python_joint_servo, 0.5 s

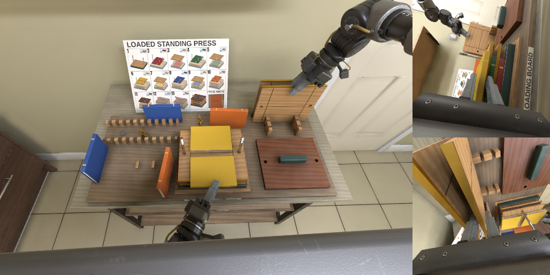R joints 93 35 -115 53 -59 41 28, 645 -345 209, 1 47 -88, -100 3 0, 19. L joints 7 16 -96 101 62 -3 -82, 339 -46 101, 84 -54 -1, -2 0 -100, 23. Torso joints 860. Base. Camera 121 -4 722, 55 -3 -84, -6 -100 0
right.servo_j([1.620, 0.619, -2.015, 0.931, -1.026, 0.722, 0.485])
right.gripper.move(0.019)
left.servo_j([0.130, 0.282, -1.672, 1.761, 1.089, -0.057, -1.424])
left.gripper.move(0.023)
torso.move(0.860)
base.move(0.000, 0.000, 0.000)

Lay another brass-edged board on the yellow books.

right.servo_j([1.615, 0.613, -2.019, 0.918, -1.023, 0.728, 0.481])
right.gripper.move(0.000)
left.servo_j([0.123, 0.283, -1.675, 1.764, 1.093, -0.052, -1.432])
left.gripper.move(0.024)
